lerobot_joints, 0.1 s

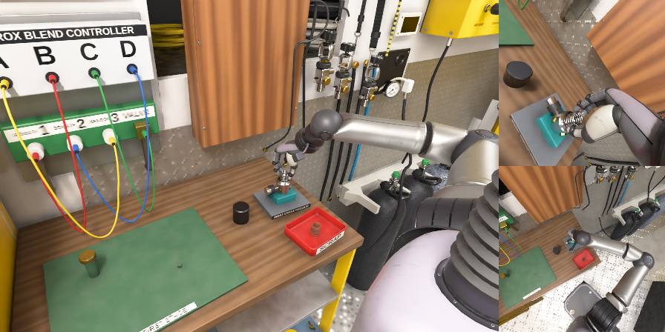R joints 152 90 30 119 -112 -62 41, 466 -324 104, 0 0 -100, 99 -12 0, 21, tips 12 20 104, 21 54 106, 5 54 105, -8 36 48. Torso joints 778. Base. Camera 96 239 553, 56 -63 -54, -74 -67 3
{"j1.pos": 151.5, "j2.pos": 89.6, "j3.pos": 30.3, "j4.pos": 118.7, "j5.pos": -112.3, "j6.pos": -62.4, "j7.pos": 41.2, "grip.pos": 26, "thumb_x.pos": 12.1, "thumb_y.pos": 20.5, "thumb_z.pos": 104.5, "index_x.pos": 20.9, "index_y.pos": 53.8, "index_z.pos": 106.4, "middle_x.pos": 5.1, "middle_y.pos": 54.2, "middle_z.pos": 105.0, "ring_x.pos": -8.2, "ring_y.pos": 35.5, "ring_z.pos": 48.1, "t1.pos": 778.0, "forward.pos": 0.0, "left.pos": 0.0, "turn_left.pos": 0.0}

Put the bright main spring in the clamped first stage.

{"j1.pos": 151.5, "j2.pos": 89.6, "j3.pos": 30.3, "j4.pos": 118.7, "j5.pos": -112.3, "j6.pos": -62.4, "j7.pos": 41.2, "grip.pos": 41, "thumb_x.pos": 12.1, "thumb_y.pos": 13.5, "thumb_z.pos": 104.5, "index_x.pos": 19.9, "index_y.pos": 64.8, "index_z.pos": 105.4, "middle_x.pos": 5.1, "middle_y.pos": 62.2, "middle_z.pos": 105.0, "ring_x.pos": -8.2, "ring_y.pos": 34.5, "ring_z.pos": 50.1, "t1.pos": 778.0, "forward.pos": 0.0, "left.pos": 0.0, "turn_left.pos": 0.0}
